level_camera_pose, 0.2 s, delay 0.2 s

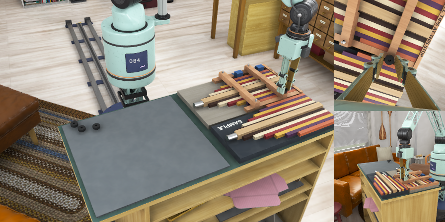R 513 832 1254, -1 100 0, 78 1 63, 35. Camera 927, 0 61 79, 100 0 0
R628708563499600500578501563035

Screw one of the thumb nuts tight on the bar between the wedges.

R628708563499600500573501568021
